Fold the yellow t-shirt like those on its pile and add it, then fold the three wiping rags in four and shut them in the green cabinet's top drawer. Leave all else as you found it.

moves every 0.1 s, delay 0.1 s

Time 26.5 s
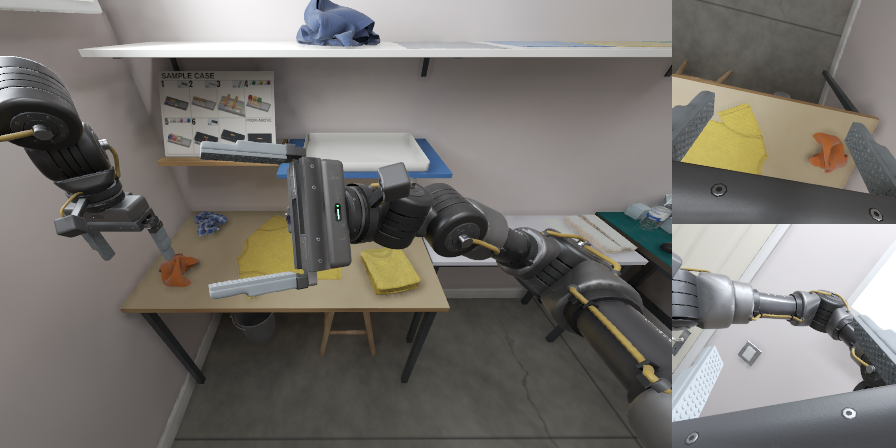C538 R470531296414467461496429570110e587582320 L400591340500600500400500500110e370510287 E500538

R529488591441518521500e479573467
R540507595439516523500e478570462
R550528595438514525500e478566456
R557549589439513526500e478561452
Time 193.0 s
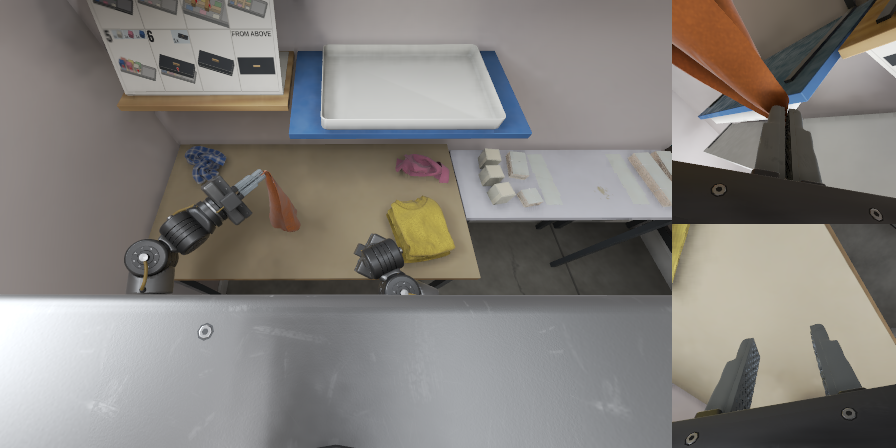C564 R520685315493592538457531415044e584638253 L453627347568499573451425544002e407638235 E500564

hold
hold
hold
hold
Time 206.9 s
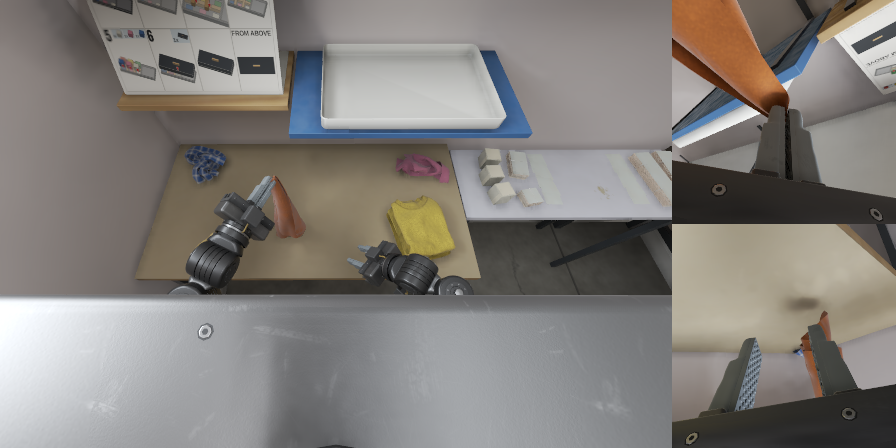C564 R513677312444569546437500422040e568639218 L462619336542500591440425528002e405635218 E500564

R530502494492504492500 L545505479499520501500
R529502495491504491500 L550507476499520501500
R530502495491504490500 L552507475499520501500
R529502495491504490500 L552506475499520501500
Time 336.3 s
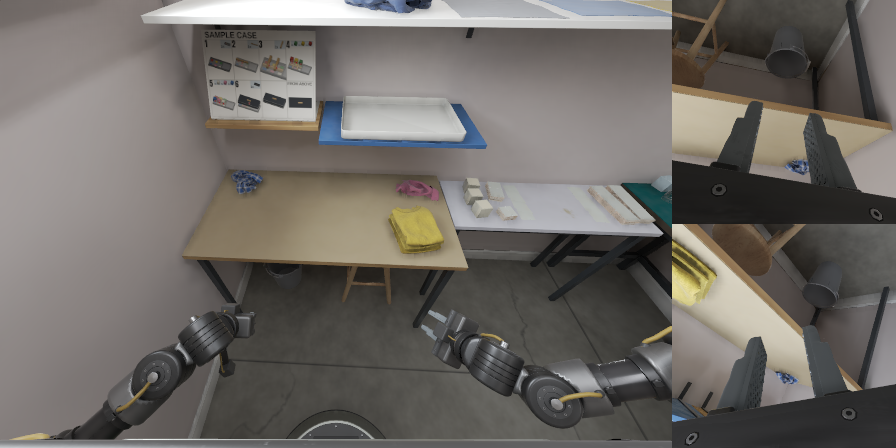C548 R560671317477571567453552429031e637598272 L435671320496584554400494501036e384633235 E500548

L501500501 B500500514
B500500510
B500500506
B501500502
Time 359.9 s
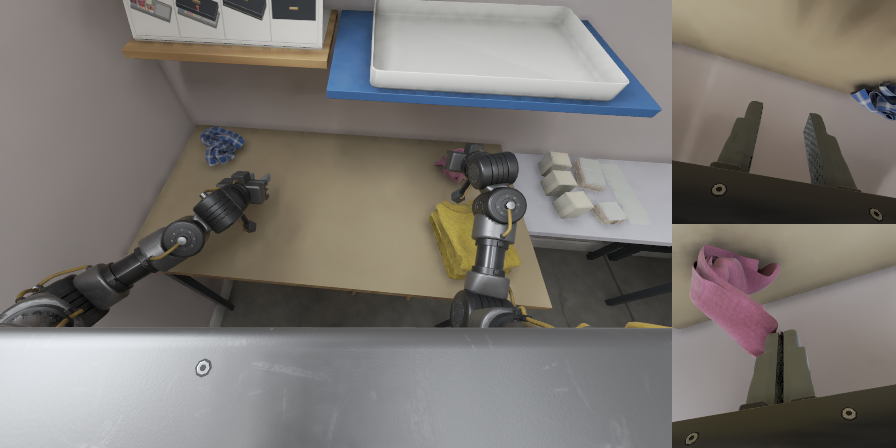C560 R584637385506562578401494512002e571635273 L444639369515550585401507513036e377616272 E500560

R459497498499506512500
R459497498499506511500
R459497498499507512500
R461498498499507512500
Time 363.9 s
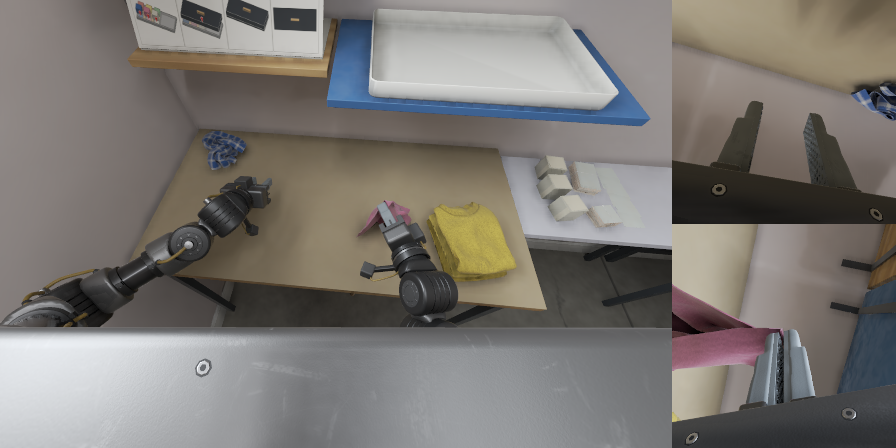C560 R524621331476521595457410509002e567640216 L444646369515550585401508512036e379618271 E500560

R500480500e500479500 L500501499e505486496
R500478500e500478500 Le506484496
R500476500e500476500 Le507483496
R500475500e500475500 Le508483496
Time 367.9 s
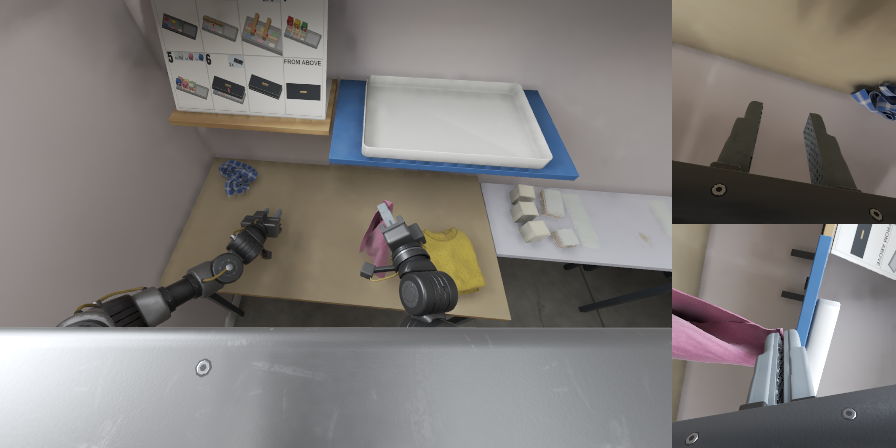C560 R524621331476521595457410509002e567640216 L444684369515550585401507513036e392628267 E500560

L512497488500514501500
L515497484500519501500
L516497483500519501500
L516497484500519501500
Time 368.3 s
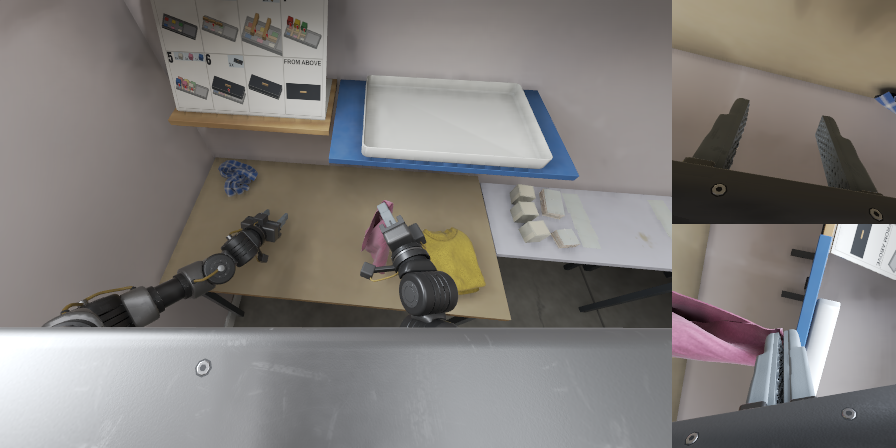C560 R524621331476521595457410509002e567640216 L448683365528550582405506529060e387626267 E500560

L516496483500520501500
L516497483500520501500
L515497482500520501500
L516497482499520501500
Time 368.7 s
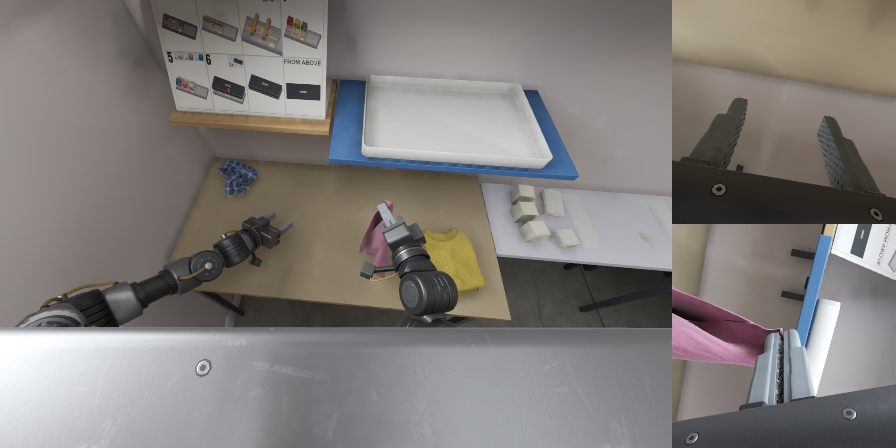C560 R524621331476521595457410509002e567640216 L454682359547550573415505552060e381621268 E500560

L516497482499520500500e488485513
L515496483499519500500
L515497482500519501500
L514497481500520501500
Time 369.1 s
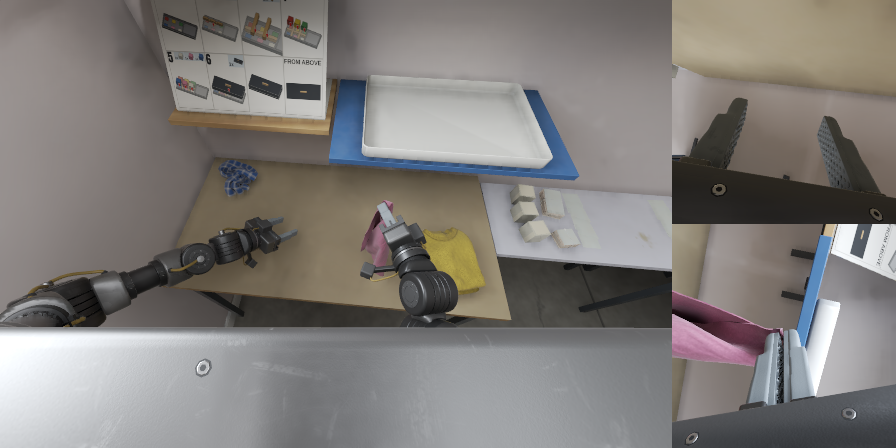C560 R524621331476521595457410509002e567640216 L460681352563551558430505571060e377616272 E500560

L514497481500520501500
L514497481499520501500
L514497482499519501500
L514496482499519501500
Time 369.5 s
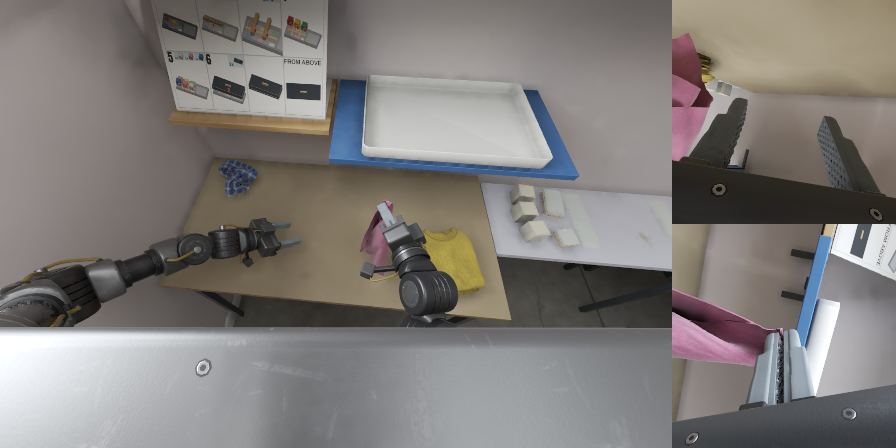C560 R524621331476521595457410509002e567640216 L466680344576553538453504588060e376611278 E500560

L513497482500518501500
L509498488500513500500
hold
L500499499
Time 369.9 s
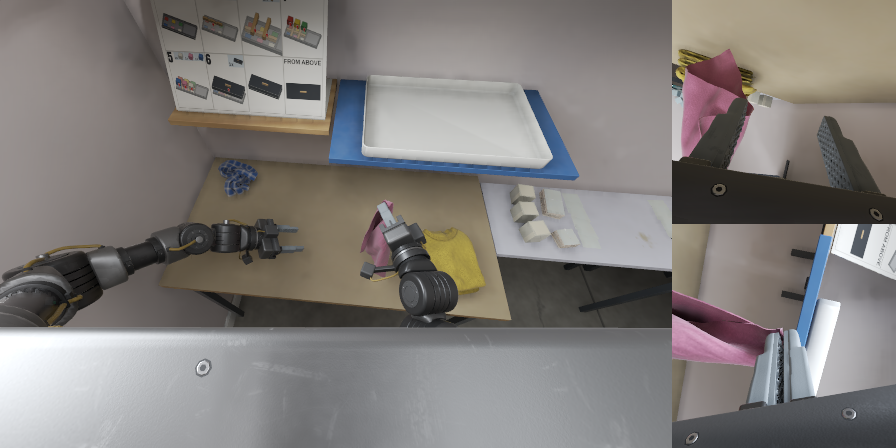C560 R524621331476521595457410509002e567640216 L469679340581553525469504595060e376609282 E500560

hold
hold
hold
hold
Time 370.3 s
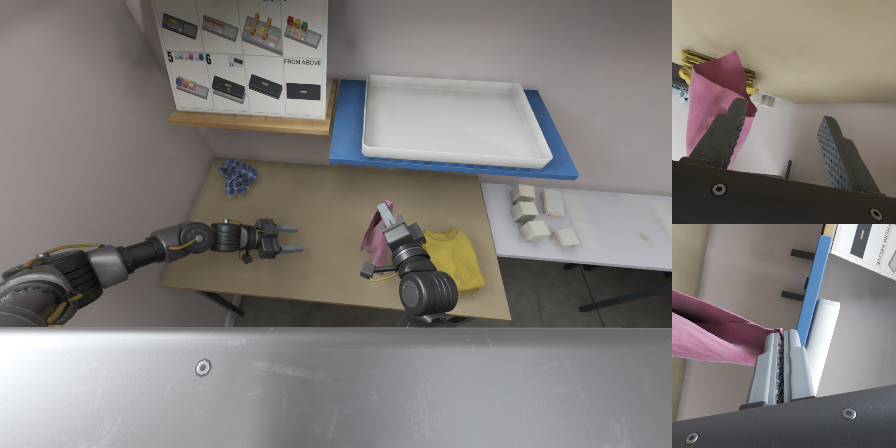C560 R524621331476521595457410509002e567640216 L469679340581553524469504595060e376609282 E500560

hold
hold
hold
hold
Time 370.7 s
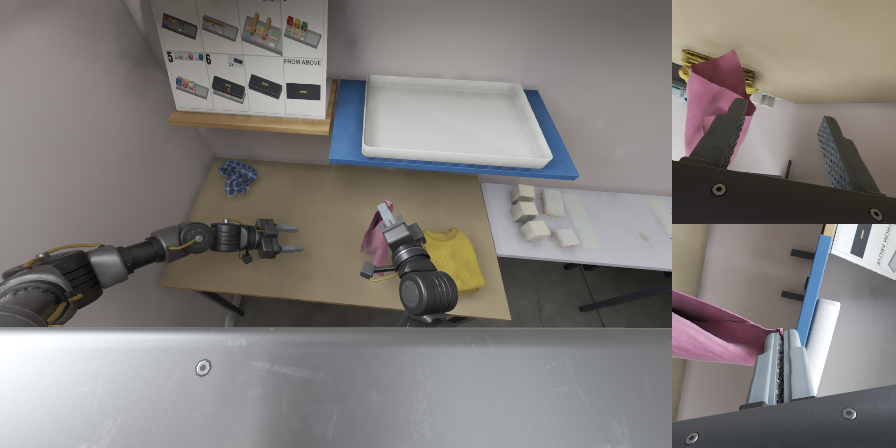C560 R524621331476521595457410509002e567640216 L469679340581553524469504595060e376609282 E500560

L501500500
hold
hold
hold
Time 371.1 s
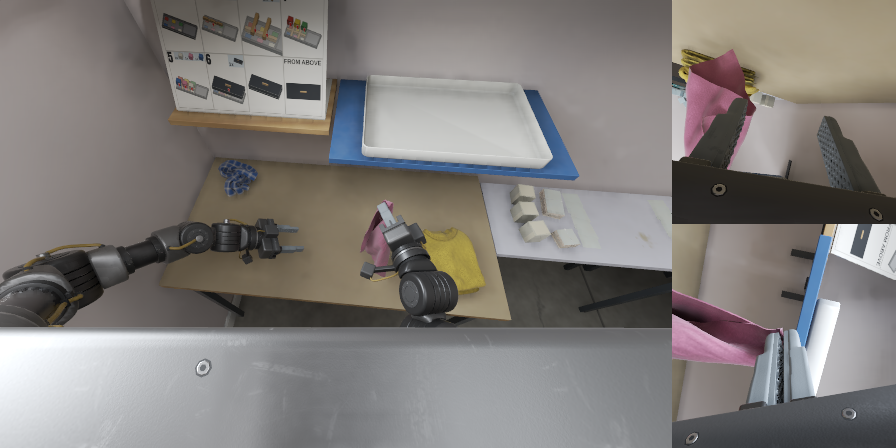C560 R524621331476521595457410509002e567640216 L470679340581553524469504595060e376609282 E500560

hold
hold
hold
hold
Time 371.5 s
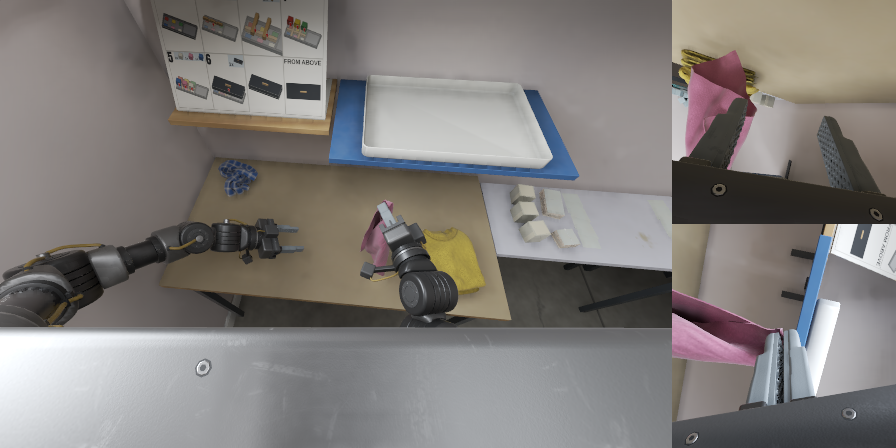C560 R524621331476521595457410509002e567640216 L470679340581553524469504595060e376609282 E500560

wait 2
L509497494502496497464
L519494489505493494500
L526492483506490491500
L526491484507489491500
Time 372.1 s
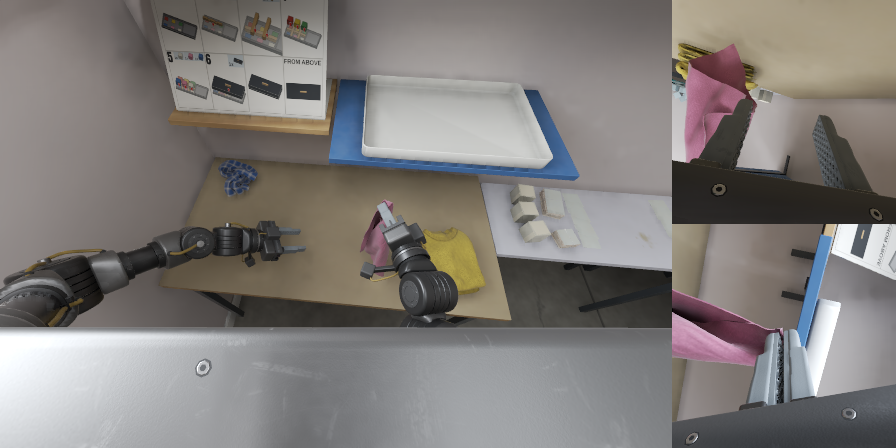C560 R524621331476521595457410509002e567640216 L474677337582548531464502593038e377614276 E500560

L525491484506489490500
L526492484506490490500
L526491485506490490500e515522474
L525492485507489491500e518522473
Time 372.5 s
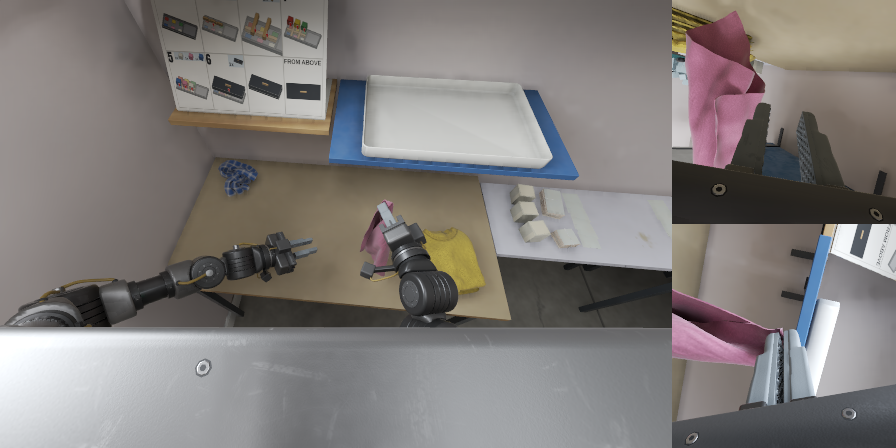C560 R524621331476521595457410509002e567640216 L483674331582535545452501588024e381622266 E500560

L527494487507488491500
L528497489508487491500
L530498491508486491500
L531498492509486491500
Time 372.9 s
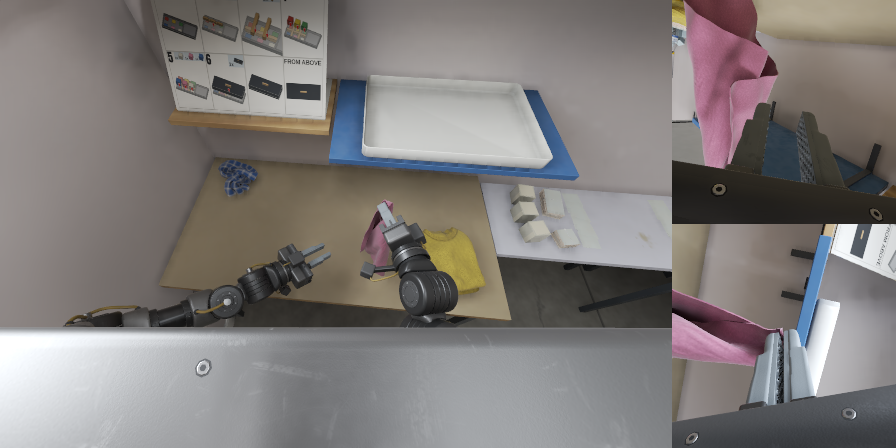C560 R524621331476521595457410509002e567640216 L492672327578523558441499581024e389629258 E500560

L531499492508486491500
L530499492509487491500
L529498491508487491500
L528498491508487492500
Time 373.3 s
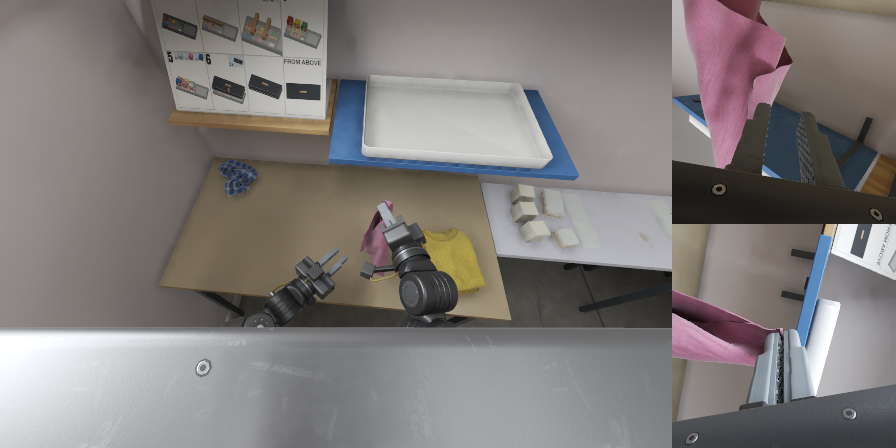C560 R524621331476521595457410509002e567640216 L505672324567505574426499567024e411640245 E500560

L519499494505491495500
L509500497
hold
L499500500500500499500
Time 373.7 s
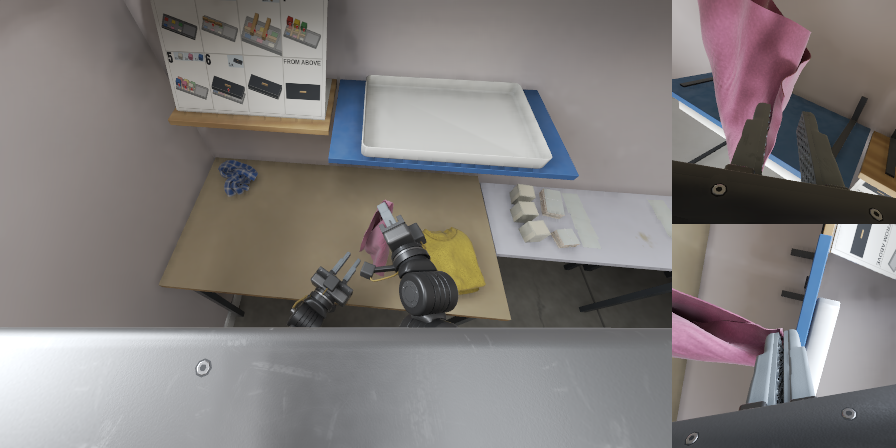C560 R524621331476521595458410509002e566640217 L511671322559496580420499560024e420642241 E500560

hold
hold
hold
hold
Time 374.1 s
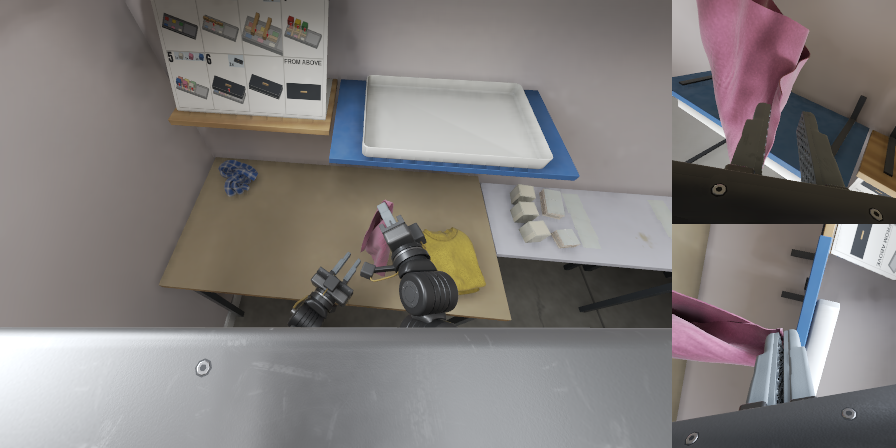C560 R524621331476521595457410509002e567640216 L511671322559496580420500559024e421642240 E500560

hold
hold
hold
hold
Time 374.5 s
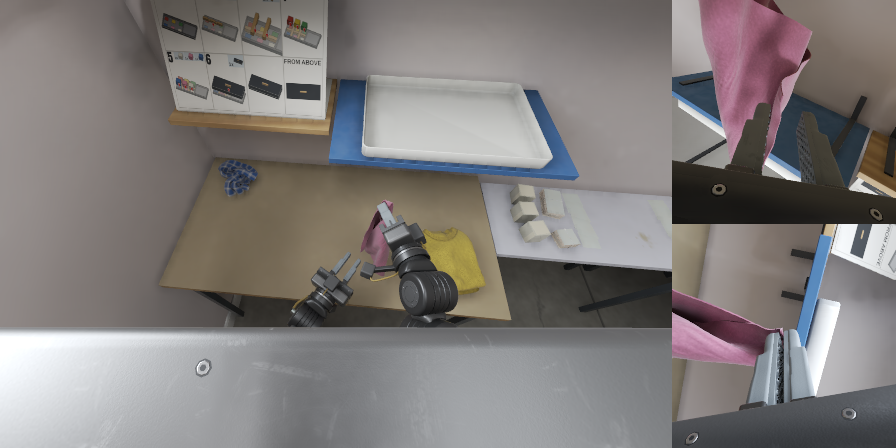C560 R524621331476521595457410509002e567640216 L511671322559496580420500559024e421642240 E500560

L500500500
hold
hold
L504500505
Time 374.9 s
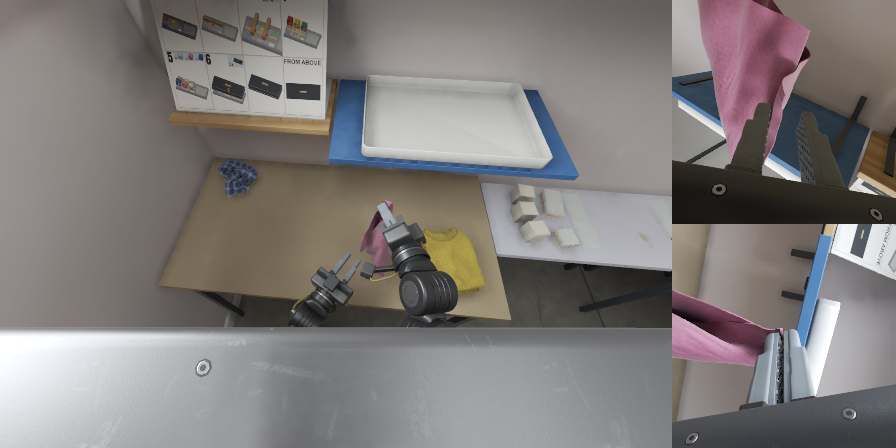C560 R524621331476521595457410509002e567640216 L511671322559496580420500560024e421642240 E500560

L508500510
L511499513
L511499513
L510499513
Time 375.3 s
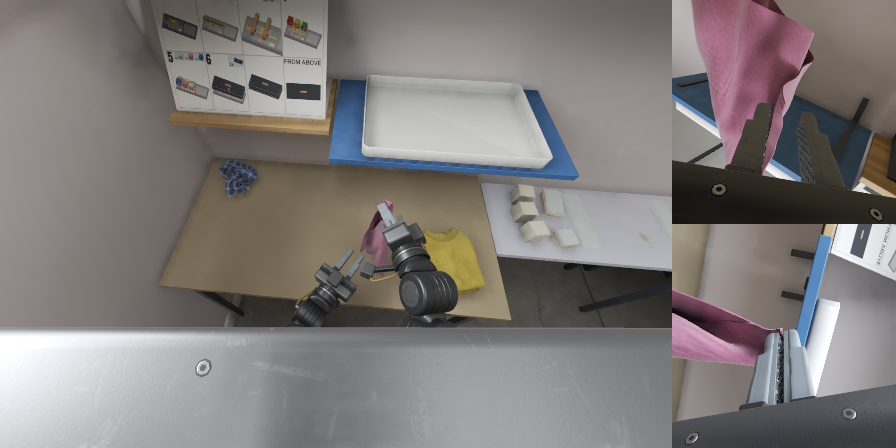C560 R524621331476521595457410509002e567640216 L514671325559496580420500560024e424642243 E500560

L510499513
L511499513
L510500512
L507499508
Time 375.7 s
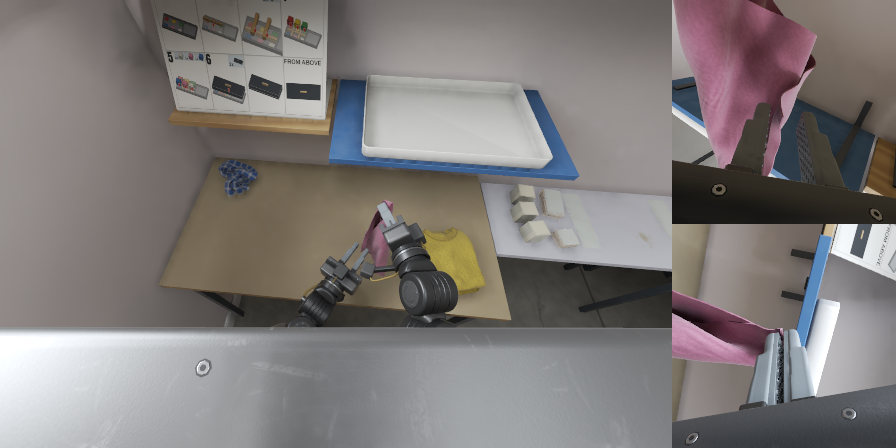C560 R524621331476521595457410509002e567640216 L518671331559496580420500560024e429642247 E500560

hold
L500500500
hold
hold
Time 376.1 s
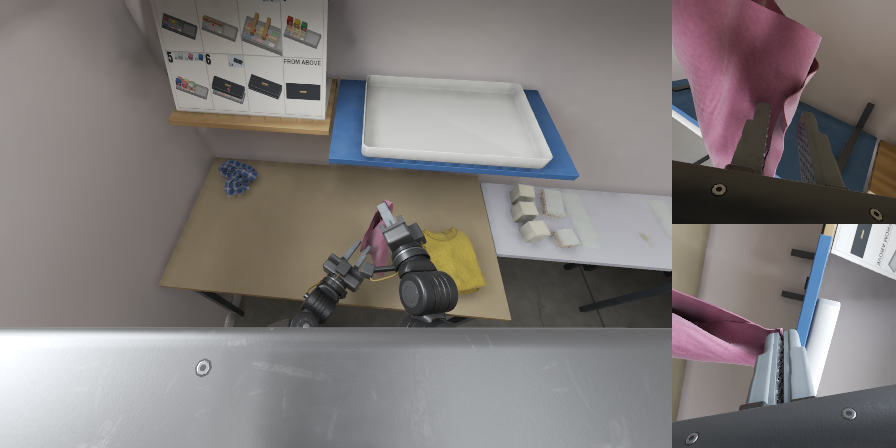C560 R524621331476521595457410509002e567640216 L519671332559496580420500560024e430642248 E500560

L500500500500500500476
hold
hold
hold
hold
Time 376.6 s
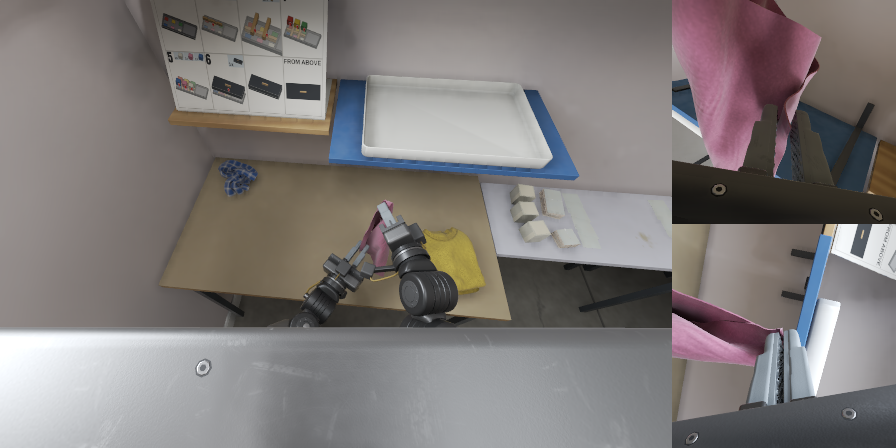C560 R524621331476521595457410509002e567640216 L519671332559496580420500560006e430642248 E500560

hold
hold
hold
hold
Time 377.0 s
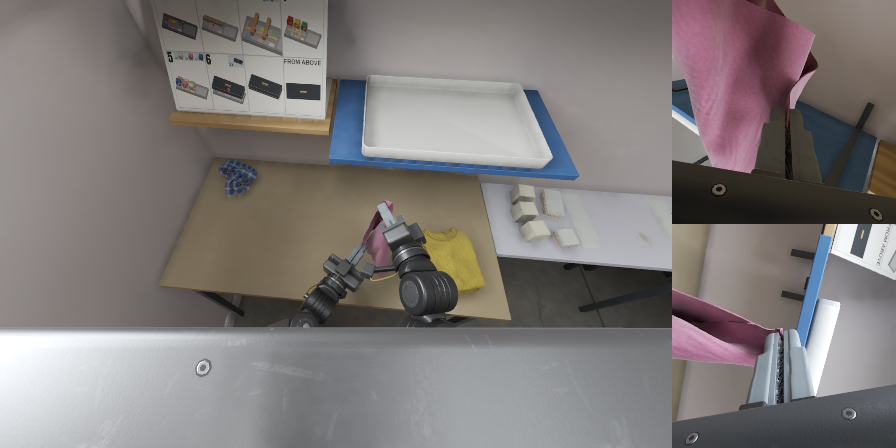C560 R524621331476521595457410509002e567640216 L519671332559496580420500560002e430642248 E500560

hold
hold
R501500500501500501500 L499499500500500501500
R504502497503501503500 L494496497501500506500
R506504494504500505500 L488493495503499512500e478498502
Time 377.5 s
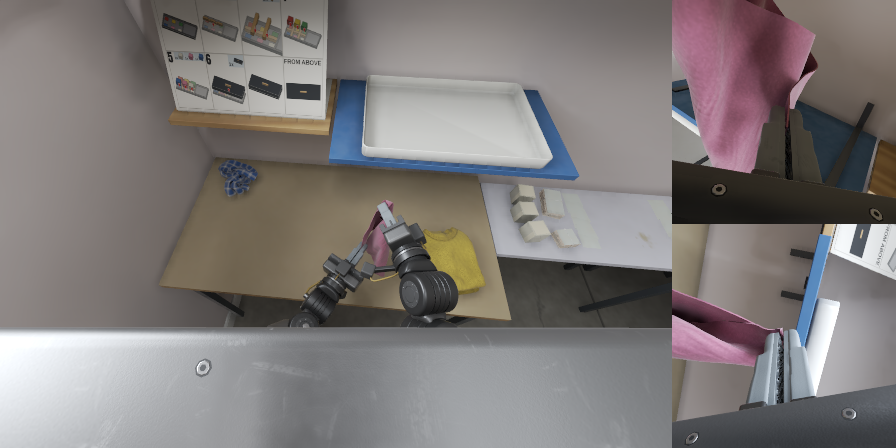C560 R525621331476519595459409508002e569640216 L518671331560497580420498559002e429642248 E500560

R508505491505500507500 L484491493504499515500
R508505490506500507500 L483490493504499516500
R509506490506500507500 L483490493504499516500
R509506490506500507500 L483490493504499516500
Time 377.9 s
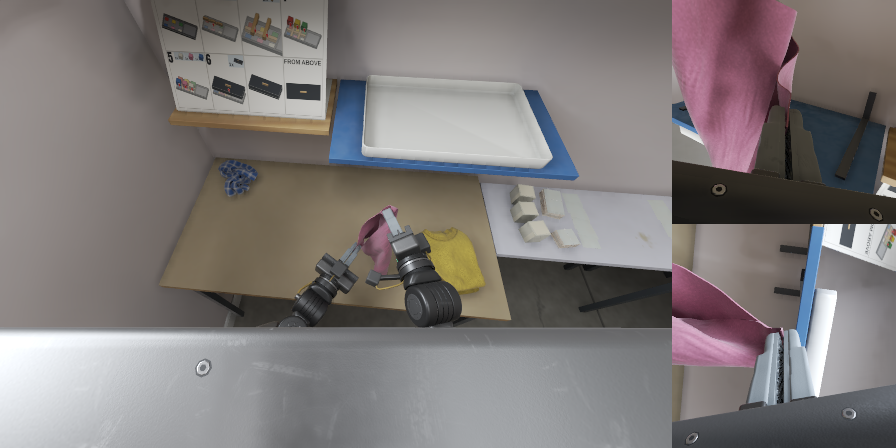C560 R528623328475511596467406502002e579637212 L512667329558505581421479558002e419641248 E500560

R510505491506500508500 L483490494504499516500
R509506491506499507500 L483490494504500516500
R509507490503497506500 L484488492503500515500
R509509489499494504500 L485485490502501514500
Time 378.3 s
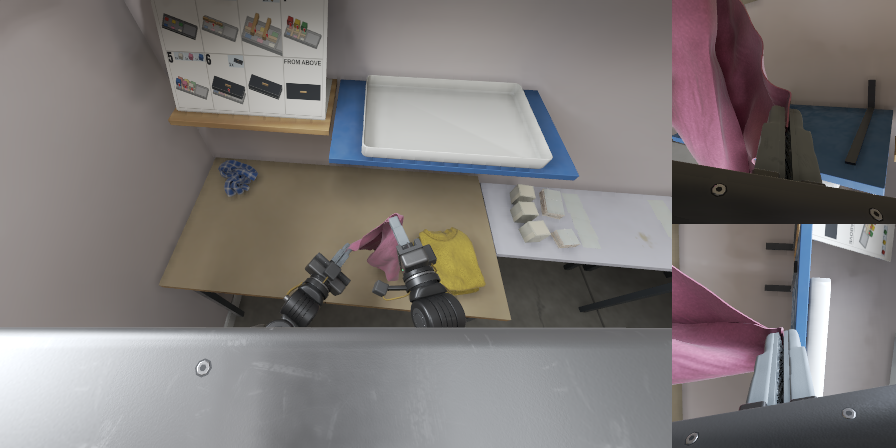C560 R531625325474502596475403495002e585635209 L506664327556512582426462556002e413640247 E500560

R510509488497493503500 L486484490501501514500
R510510487497492503500 L486483490501502514500
R509510487497492503500 L486483490501502514500
R509510488497492503500 L486483489501502513500
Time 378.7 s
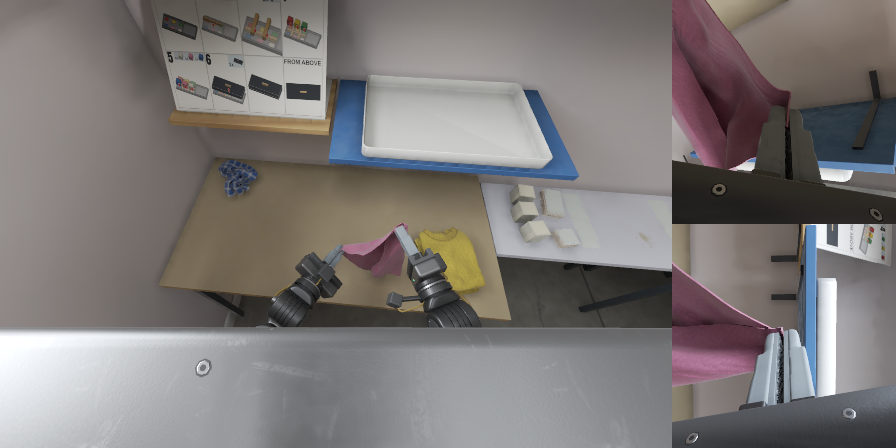C560 R534629320465504593480402496002e598630208 L501658323555522581436449557002e405638246 E500560

R509510488496492503500 L486484490501502513500
R509511488495493503500 L486484490500502513500
R508513489492494504500 L488484491500502512500e491497500
R506515490488495505500 L490484491499503511500e492497501
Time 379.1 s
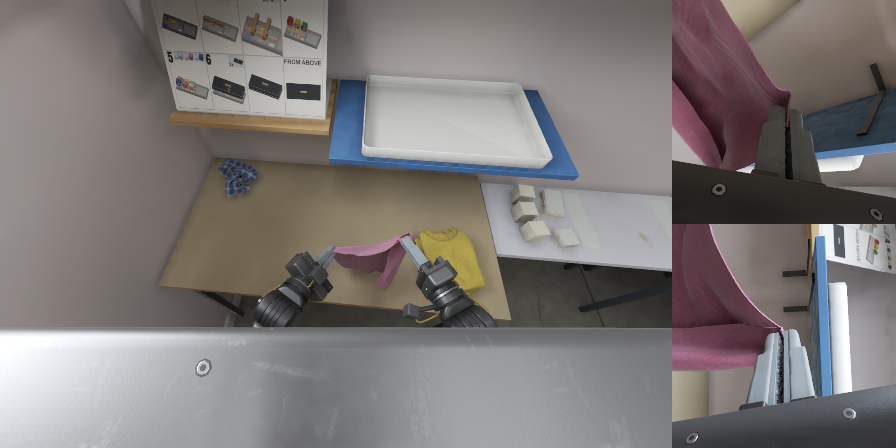C560 R538633315455508589484401501002e613622208 L495651318552532579448438559002e399636244 E500560

R506517491484495505500 L491484492499504511500
R506518491483495505500 L491484493498504511500
R506518491483496505500 L491484492499504511500
R506517491484496505500 L492485492499504509500
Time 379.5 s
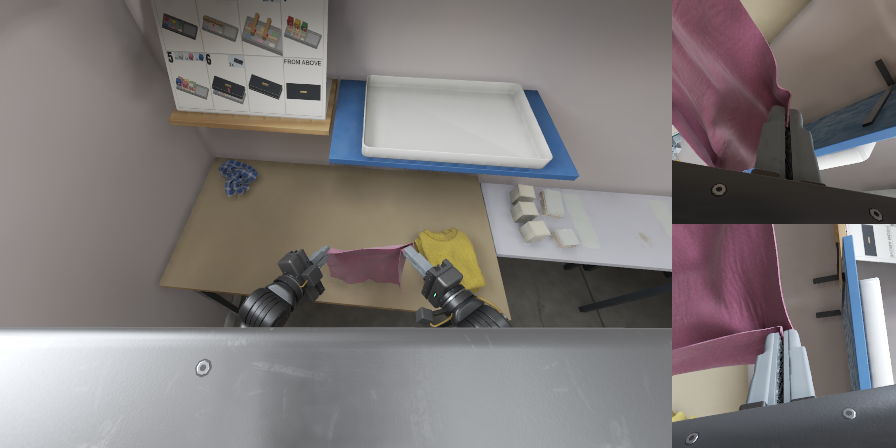C560 R540640312448523582490403521002e622617211 L492645315551540576460432562002e398635244 E500560

R504511493489497503500 L495490494499503506500
hold
hold
hold
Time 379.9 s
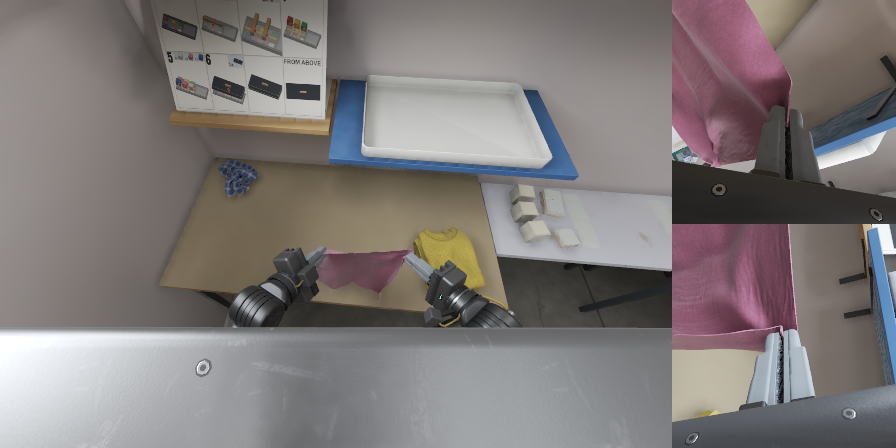C560 R541643310445529579492405530002e626614214 L490642314551544574466431564002e398636243 E500560

hold
hold
hold
hold
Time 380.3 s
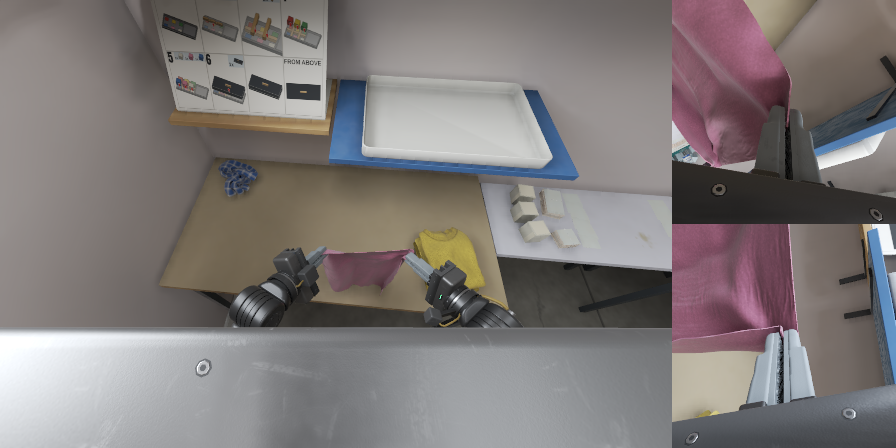C560 R541643310445529579492405530002e626614214 L491643314551544574466431564002e398636243 E500560

hold
hold
hold
hold
